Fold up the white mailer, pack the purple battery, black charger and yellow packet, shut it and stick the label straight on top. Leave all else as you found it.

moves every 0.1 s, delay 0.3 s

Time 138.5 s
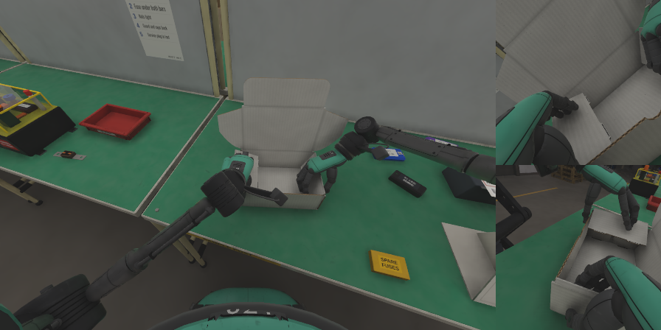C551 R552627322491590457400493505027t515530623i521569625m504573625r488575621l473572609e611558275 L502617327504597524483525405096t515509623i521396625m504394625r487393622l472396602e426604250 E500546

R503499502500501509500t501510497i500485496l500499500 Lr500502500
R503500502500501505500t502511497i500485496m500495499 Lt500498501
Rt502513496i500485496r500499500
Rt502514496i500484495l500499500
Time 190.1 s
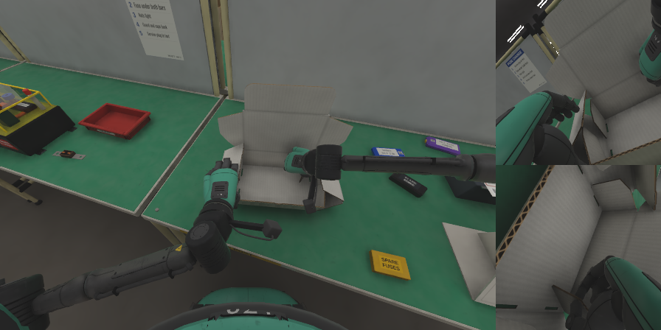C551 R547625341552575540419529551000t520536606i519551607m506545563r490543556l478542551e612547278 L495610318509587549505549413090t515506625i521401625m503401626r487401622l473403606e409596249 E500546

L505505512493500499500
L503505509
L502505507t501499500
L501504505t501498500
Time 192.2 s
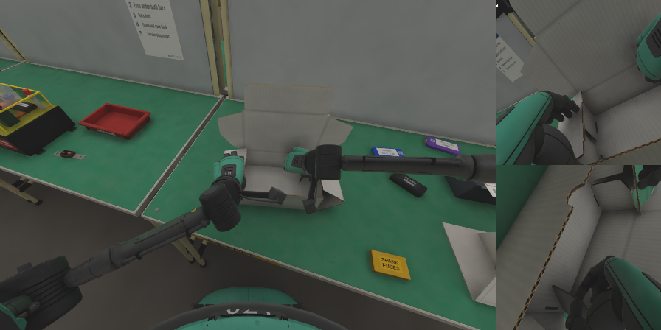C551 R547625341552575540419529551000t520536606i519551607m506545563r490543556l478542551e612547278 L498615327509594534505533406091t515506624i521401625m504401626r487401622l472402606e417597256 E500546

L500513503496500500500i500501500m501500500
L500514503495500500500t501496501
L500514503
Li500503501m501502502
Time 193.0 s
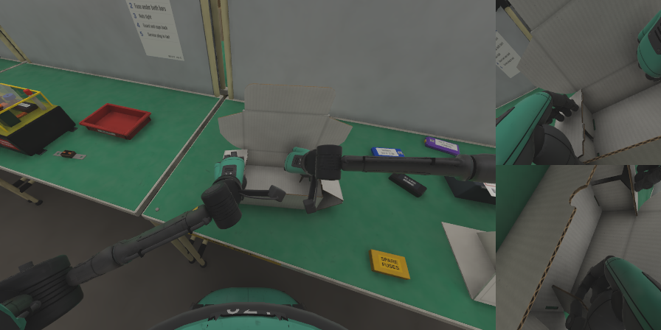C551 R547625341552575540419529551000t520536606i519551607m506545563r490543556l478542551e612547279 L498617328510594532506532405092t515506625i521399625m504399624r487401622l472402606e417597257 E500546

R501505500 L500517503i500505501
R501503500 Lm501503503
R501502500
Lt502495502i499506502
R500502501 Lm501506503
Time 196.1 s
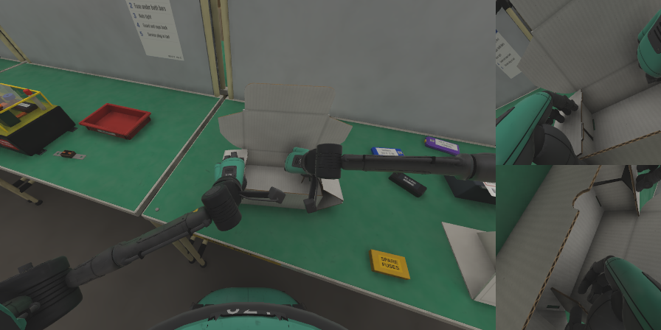C551 R547625341553575539419531551010t517528606i518563608m506543574r490540566l479539559e612547279 L499617328510594533506533406091t514502625i520397625m503395625r487403621l473405607e417597256 E500546

R494493498 Lt501479501
R486482493t500496500i500503500 Li500515503
R483477493497500505500t500496500i500503500 Lt501480501m501508501
R485477496494501512500i499503500
R490478497492500515500i499503500 Lt501481501
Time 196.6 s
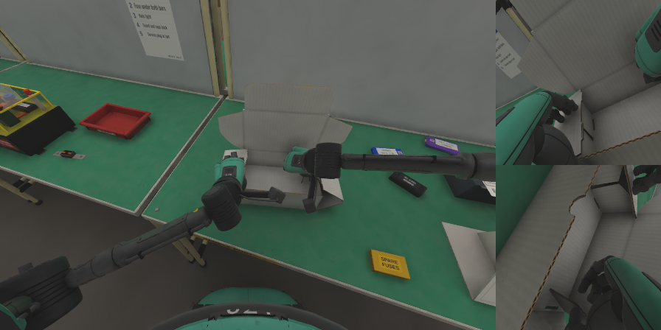C551 R545622339553575539419531550013t517526606i518565608m506543574r490540566l479539559e612547279 L499617327510594533506533406091t514502625i520397625m503395625r487403621l473405607e417597256 E500546

R493479497492499516500i499503500 Li500514502
R497480498492498516500i500503500
R502482498492497516500 Lt501483501
R506483499493495516500 Lt501485502i500513503m501507502
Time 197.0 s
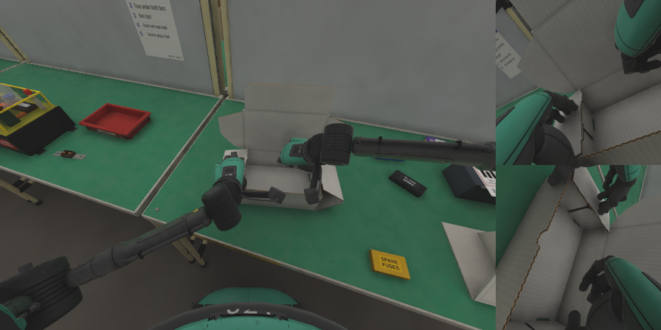C551 R539612336540586533415521548018t517523606i517568608m506543574r490540566l479539559e614544277 L499617328510594533506532406091t514502625i520397625m503395624r487403621l473405607e417597256 E500546

R509485499493494516500t499499500i499502500 Lt501487502i500511503m501506502
R511487498493494516500t499497500i499504500 Lt501490501i500510502
R513489498493494516500 Lt501488501i500511502
R516492498494494516500 Lt501481501i500514503m501508501
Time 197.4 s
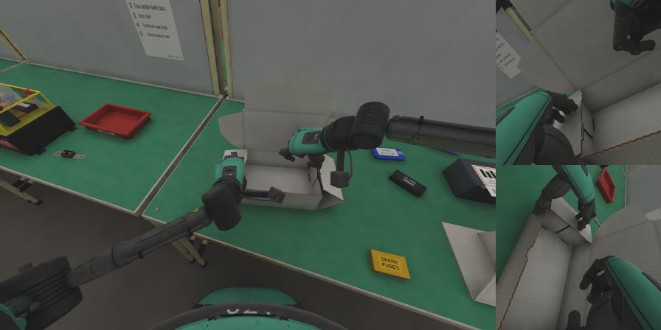C551 R539604333517595525409505542019t517523606i517571608m506543574r490540566l479539559e620541268 L499617328510594533506532406091t514502625i520397624m503395624r487403621l473405607e417597256 E500546

R519495498496493516500t500499500 Lt501482501
R523498498497493516500t500497500i500503499 Lt501485501i500512502m501507501r500501500
R525500498498493517500 Lt501487501
R525501498498493517500i500502500 Lt501489501i500511502m501506501
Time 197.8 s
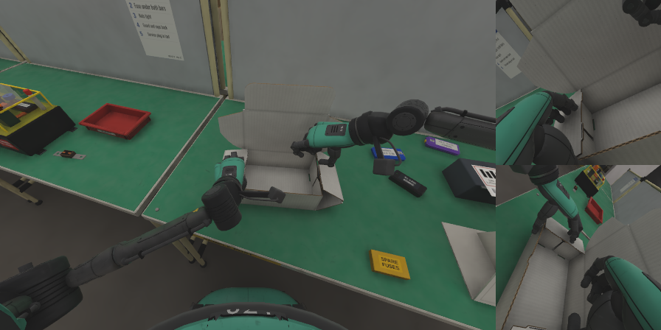C551 R544599331493598517407487534024t516520606i516575608m506543574r490540566l479539559e626540258 L499617328510594533506532406091t514502625i520397624m503395624r487403621l473405607e417597256 E500546

R525501498498493516500 Lt501491501i500509503
R517500499499495511500 Lt501494501i500508503m501504502
R506501502500498505500 Lt501496501i501507502
R500502503
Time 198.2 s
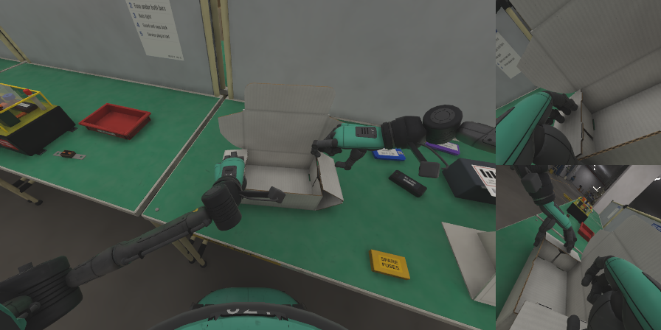C551 R554598329468594513410466525028t516517606i516577607m506543574r490540566l479539559e629541249 L499617328510594533506532406092t514502625i520397624m503395624r487404621l473405607e417597256 E500546

Lt501493501i501508502m501505501
R500501503499500500500 Lt501489501i500510502m501506501
Rt500499503i500502504m500500503
Rt502493511i500510513m499503519r500499509l500500502 Ll500499500
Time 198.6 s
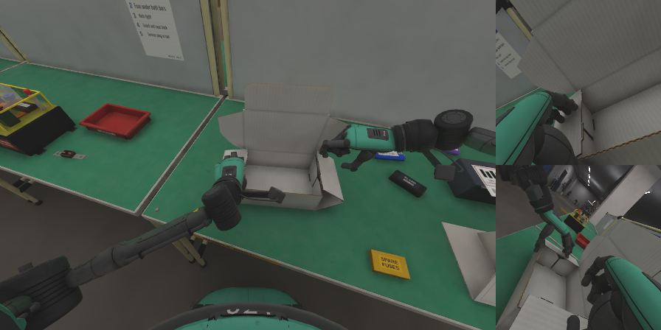C551 R556598328461591512412459523028t516517607i516577608m506543574r490540566l479539559e629542248 L499617328510594533506533406092t514503625i521397624m504395624r487404621l473405607e417597256 E500546

Rt501483516i502520516m498522541r498507535l501498520
Rt497475513i503521512m498545545r496537553l498517544
Rt500478506i505517504m499554532r495562545l494553544
Rt499487501m500543512r498558522l491564524
Rt500495499m500523501r502530503l495544502
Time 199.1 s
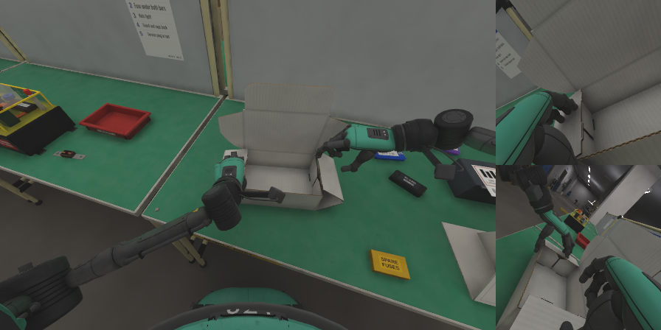C551 R556598328461591512412459523052t518506620i517593623m505552604r490540588l480536571e629542248 L499617328510594533506533406092t514503625i521397624m504395624r487404621l473404607e417597256 E500546

Ri501501500m500510500r502514498l499521493
Rt499499500m500504500l500509496
Rl500506497 Lt501493501i500509502m500505502
Lt501495501i500508502m500504502
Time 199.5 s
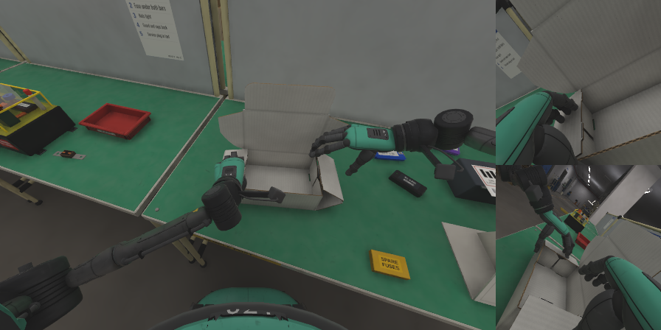C551 R556598328461591512412460523096t516489623i521605624m504603625r487601623l472597606e629542248 L499617328510594533506533406092t514503625i521397624m504395624r487404621l472404606e417597256 E500546

R501502503t500503501i500499501m500498500r500498500l500499501 L500515503493501501500t501497501i500507502
R504504503500499502500 L500514503491501501500t501498501i500506502
R507507503501499503500t500505501i500497501m500497500r500497500l500498501 L500514503489501501500t501498500m501503501
R508508503501499504500t500506502i500497501m499500500r500497500l500498501 Lt501495501i500507502m501504502
R508508503500499504500t500513503i500493502m500498500r500495500l501496502 Lt501490501i500510502m501505502
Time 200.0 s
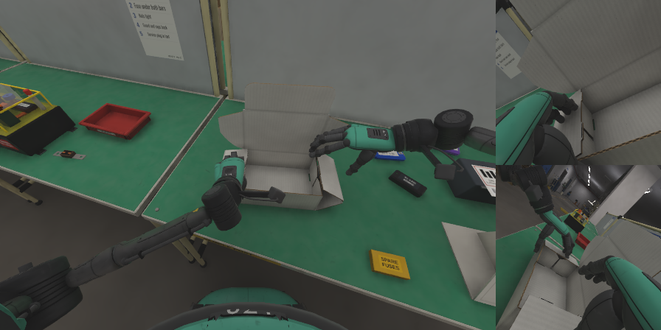C551 R556598328461591512412459523096t515488623i521605625m504606626r488606622l472604602e629542248 L499617328510594533506532406092t514503625i520397624m503395624r487404621l472404606e417597256 E500546

R507508502500498504500t500503500i500496500m500496500l500499501 L500516502t500489501m501506502
R507508502500499503500t500502500i500497500r500495500l500497501 Lt500491501
R508507503501499503500t499498499i500499499m500496500l500499501 Lm501505501
R508507503501499504500t500501499i500497499m500495500r500495500l500496502 Lt500494501i501508502
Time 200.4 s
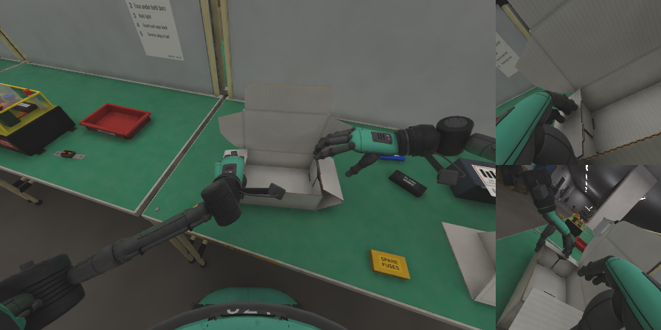C551 R559600328456589512413454521092t515495625i521600626m504604626r488602622l472601604e629543247 L499617328510595530506530405092t515502625i520397624m503395624r487404621l472404606e417597257 E500546

R507508502500498504500l500497501 Lt500497501i501507502m501504502
R507507502500498504500t500502500i500496500m500495500r500495500 Lt500498500
R508507503500499503500t500504500i500496500m500495500r500496500l500497501 Li500507502
R508508503500499503500t500505500i500494500m500495500r500495500l500496502 Lt501494500i500509502m501505501
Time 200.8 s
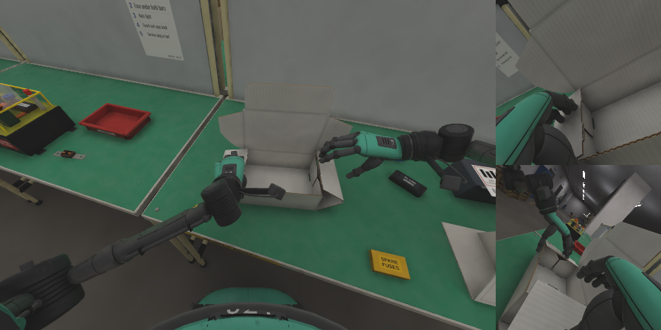C551 R562603328451586513416450519084t515498625i521596626m504598625r488597622l472598606e629544248 L499617328510595530506530405091t515502625i520397624m503395624r487404621l472404606e417597257 E500546

R507509502500498504500t500504500m500495500e498513501 Lt501493501
R506513502501499505500t500504500i500495500m500495500r500495500l500494502e497520500 Lt500495501r500501500l500501500
R506520502501500507500t500504500m500495500e496523498 Lt500497501i500508502
R502525503501500508500e493528501 Li500507502
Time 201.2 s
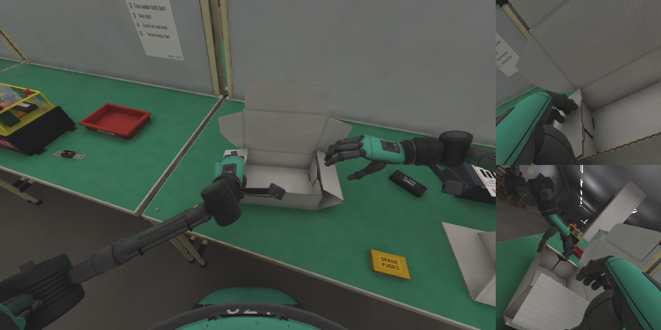C551 R565605328447584512418445517074t515502625i521591625m504592625r488591622l472594607e628545249 L498617328510595530506530405092t515502625i521397624m504395624r487404621l472404606e417597257 E500546

R490528503501500506500t500503500i500497500m500499500e491531503 Lt500498500
R480524504500500503500t500512499i500493500m500497499e490528503 Lt500499500m501504502
R475508505499498497500t500501500i500500501m500499500e494515502 Lt500498500
R475492504497496492500i500502500e498504503
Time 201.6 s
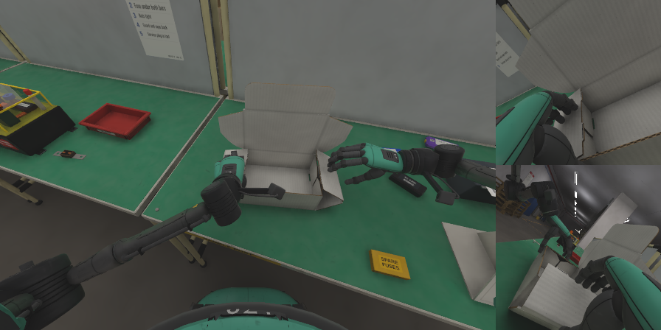C551 R567612328439578513423437514065t515507625i521586625m504586625r488586622l472588609e626555249 L499617328510595530506529405092t515502625i521397624m503395624r487405621l473405607e417597257 E500546

R476488504494494488500 Lt500498500
R479493502490493487500t500499500r500497500l500497500 Lt500499500i501506501
R485500501488492487500t501511500i500496500m500497500r500494500l500494500
R491505499487491488500t501524497i500489499m500494499
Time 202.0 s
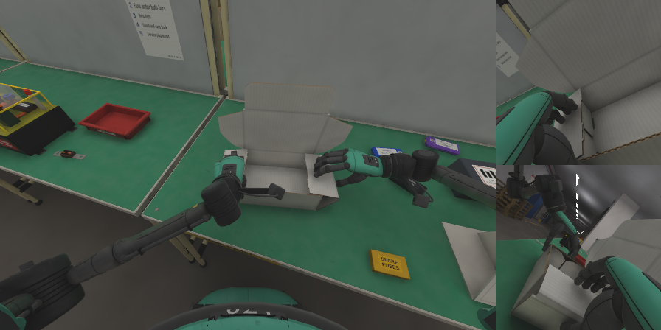C551 R557615328440580510421440513060t515510624i521584626m504585625r488586622l472588609e624562250 L498617328510595530506530405092t515503625i520397624m503395624r487405621l472405606e417597257 E500546

R496509498487492488500t503537493i499483498m500491498 Li500506502
R498512498487493488500t504535491i499485498m500492498 L500516502492501501500t501499500
R496513498487495487500t503523494i500493499m500496499
R493513500488496486500t500491502i501505502m500500502r500497500l501498500
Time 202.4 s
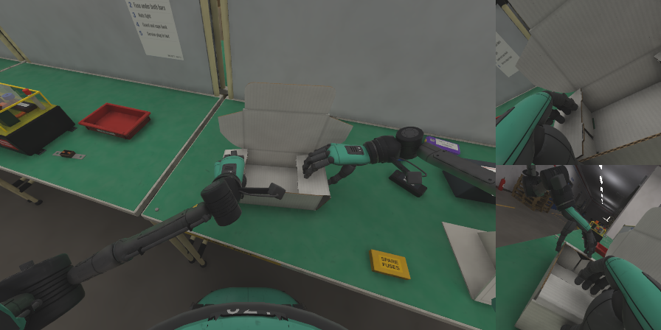C551 R551615327457590491410457511055t514512624i521581625m504582625r488581622l472582610e621562257 L498617328510595530506530405093t514503624i521397624m504395624r487405621l472405606e417597257 E500546

R490515500488497484500t499487503m500500502r500496500l501497500
R490520498488498483500t500487502i501506501
R494522498488500482500t500493501m499495501r499496500l500498500
R497525497489500482500t501500500i500495500m499500501r499499500l500498500 L502516502
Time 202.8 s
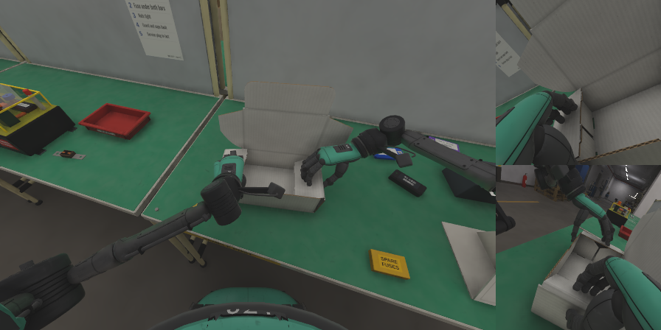C551 R551618325475593473403477509032t515527622i521571624m504578624r488580622l472581609e616563265 L498617328509595530506529405094t514504624i520396624m503394624r487405621l472405606e417597257 E500546

R500526497491500482500t500502500i499495500r499500500l500496500
R499515501496500485500m500502500
R500508502498500489500i500499500m500499500r501500500l500496500
R501504502499500494500t500508499i500496499m500496499r500499500l500496500e498495504
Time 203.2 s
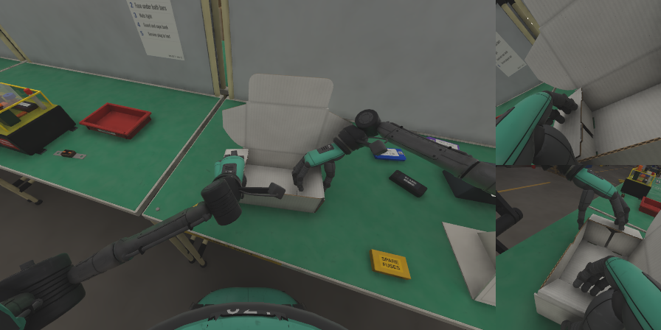C551 R549624323498591459400502509048t515514625i522576625m504578626r487578622l473578609e611564273 L499617328510595530506529405094t515504624i521396624m504394624r487405621l472405606e418597257 E500546

R504503502r500499500
R505502502500500502500t500508499i500496499m500497499l500497500
R506501502500500506500t500505500i500496500m500497500r500499500l500497500
R506500502501500511500t500503500i500496500
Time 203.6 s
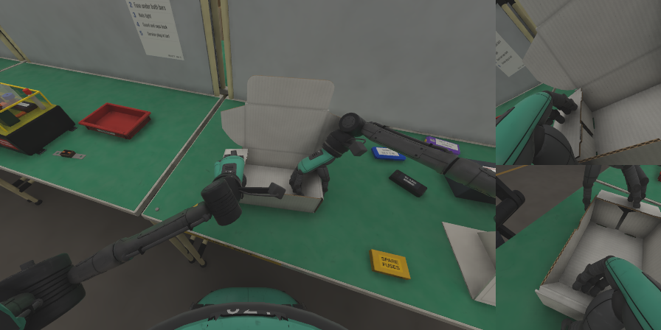C551 R549628323513589456402518509043t515517624i521572625m504578626r488580621l473573609e609563276 L498617328510595530506529405094t514504624i520396624m503394624r487405621l472405606e418597257 E500546

R506499502501500515500t500503500i500495500m500497500l500497500
R506499502501500518500t500503499i500494499m500497499r500499500l500497500
R506498502501500519500t500504499i500494499m500497500l500497500
R506498502502500519500t500505499i500494499m500497500r500499500l500497500
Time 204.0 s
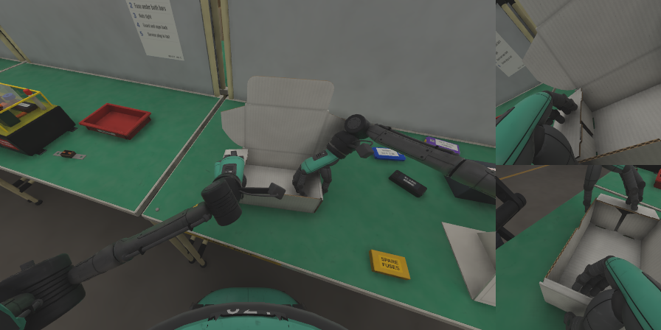C551 R550628323505590457401510509032t515525624i521570625m504574625r488579621l473570609e610564274 L498617328510595530506529405094t514504624i520396624m503394624r487405621l472405606e418597257 E500546

R506499502502500518500t500505499i500494499r500499500
R505500502501500516500t500505499i500493499m500497500r500499500l500498500
R503500502500500511500t501506499i499493498m500497499r500498500l500498500
R502501502500499506500t501506499i499492498m500497499
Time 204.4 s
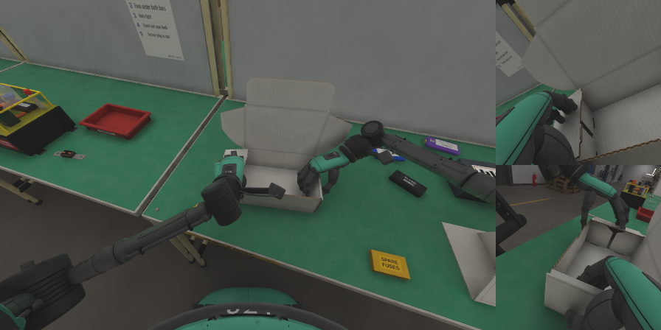C551 R552626323481589459402483509025t515529623i521566625m504571625r488578622l472567610e612567269 L498617328510595530506529405094t514504624i520396624m503394624r487405621l472405606e417597257 E500546

Rt501506499i499492498m500497499r500498500l500498500
R501501503499500501500t500506498i500492498m500497500r500498500l500498500
Rt500507498i500493498m500497500r500498500
Rt500509497i500492498m500497500r500498500l500498499
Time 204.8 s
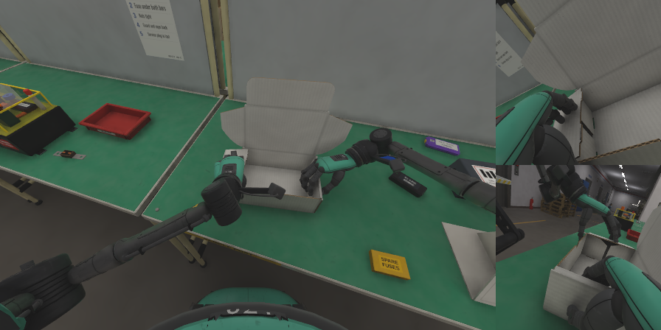C551 R552626322466586461406467508015t516535622i521563625m504567624r488576622l472564610e612569268 L498617328510595530506529405094t514504624i520396624m503394624r487405621l472405606e417597257 E500546

Rt501510497i500492498m500497500r500498500
Rt501511497i500491498m500497500r500497500
Rt501513496i500490497m500497500
Rt501515495i499489496m500497499r500497499
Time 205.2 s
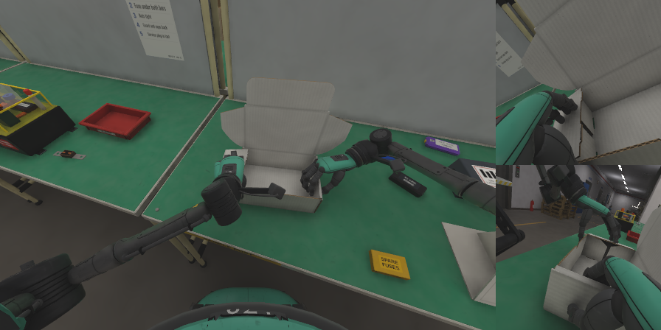C551 R552626322466585460406466508011t516536622i521560624m504564624r488574622l472562609e612569268 L498617328510595530506529405094t514504624i520396624m503394624r487405621l472405606e417597257 E500546

Rt501516494i499488496m500497499r500497499
R500501502
R499502501500501498500t500507498i500495499m500499500r500500501 L501516502490501501500
R499503500501503493500t500499500i501501500m500502501r500502501 L501515502487501502500
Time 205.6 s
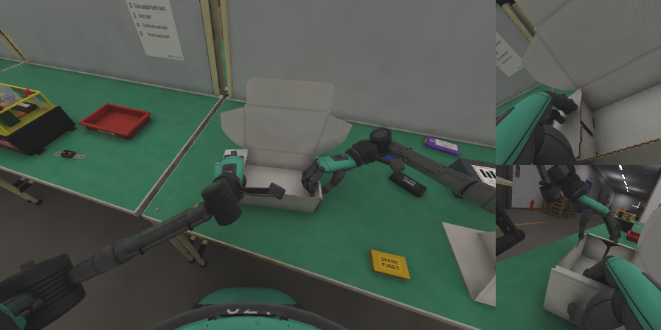C551 R552626322466585460406467508007t516537622i521559625m504560624r488571621l472562609e611569268 L498617328510595530506529405094t514504624i520396624m503394624r487405621l472405606e417597257 E500546

R498504498501504490500m500502501r500501501 L501516502487501502500
R498506497500504489500r500499500e509490495 L501517502489501501500
R498507499501503487500t501501500r500497500 Lr500501500
R498507501501502484500r500496500
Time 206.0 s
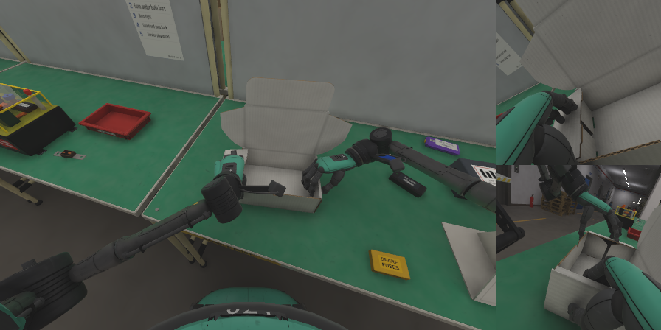C551 R552626322470587461405471509007t515537622i521559625m504559623r488570622l472562609e613568267 L498616328509596527506526404094t515504624i520396624m503394624r487405621l472405606e418597258 E500546

R498508502501501483500i499498500r500495500
R498508503501501484500t500502499r500495500
R498506503500500489500t500502499i499498499
Ri500498499
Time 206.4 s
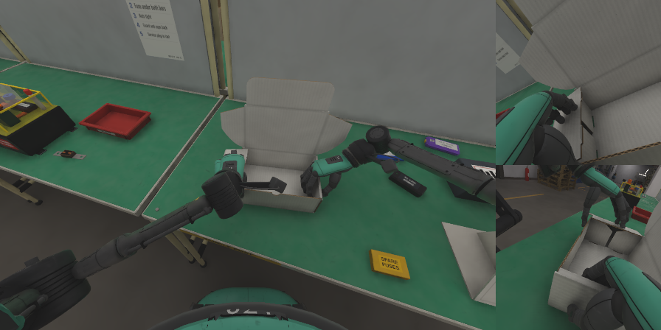C551 R552628321486592464401490513010t516536623i522560625m504560624r488568622l472561609e615564266 L498616328509596525506525403093t515503624i520396624m503394624r487406621l472405606e419597259 E500546

Rt500503499
R501502503t499495502i500501500m500501501r500499500l500500501
Rt499494502m500497501r500495500l500496501
hold
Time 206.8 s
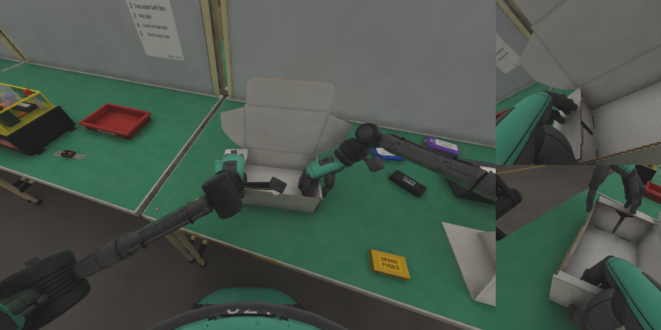C551 R552629321501594465401506513009t516536622i521559625m504560624r488563622l472561609e615563268 L499616328509596525506525403093t515503624i520396624m503394624r487406621l472405606e419597259 E500546

Ri500501500m500498500r500495500l500494500
Rt501512497i500495499m500499499r500496500l500499500
R501502503t503528490i500487495m501495497
Rt505539480i499479491m501491495r501494498
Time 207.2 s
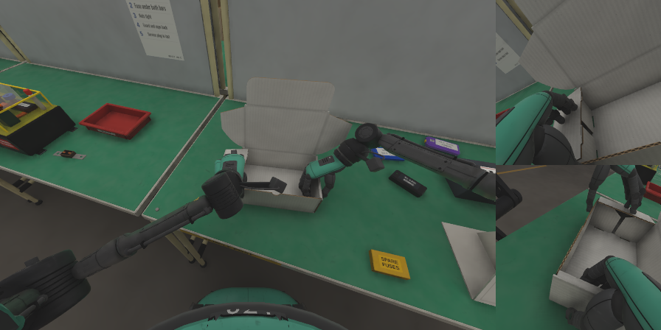C551 R552629321501594465401505513014t515530624i521560625m504559625r488559622l472558610e615563268 L499616328509596525506525403093t515503624i520396624m503394624r487406621l472405606e419597259 E500546

Rt505535481m501491496r501493497l501499499
Ri499481492m500491496r501492497l501497499
Rt505534481
Rm500491496l500498500
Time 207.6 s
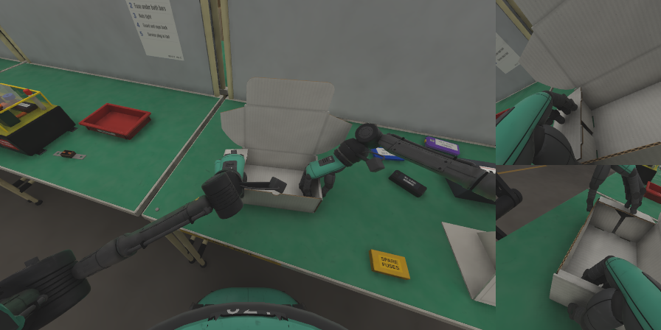C551 R552630321501594465401506513004t516538622i520557624m505558624r488557622l472558610e615563268 L498616328509596525506525403093t515503624i520396624m503394624r487406621l472405606e419597259 E500546

R501504504498501502500i503481491
R501507504495501505500
R501510504494501505500
R501513504494502503500 Lt500501501i501505502r500494500l500496498
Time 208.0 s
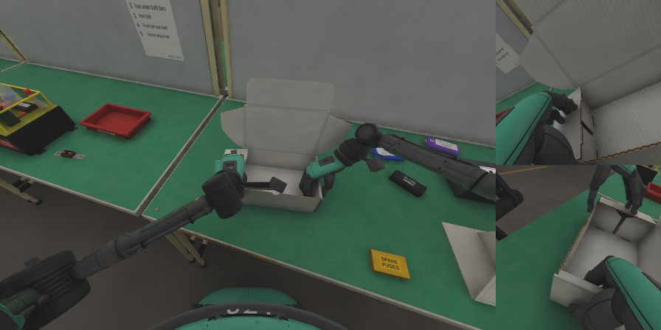C551 R552629321500594465401505512003t515538623i517556624m504557624r488557622l472556609e615563268 L498616328509596525506525403093t515503624i520396624m503394624r487406621l472405606e419597259 E500546

R502516504493502502500
R502518504 Lt500503500m501508502l500498500
Li501507502m501511502r500499500
R502518503 Li501509502m501513502
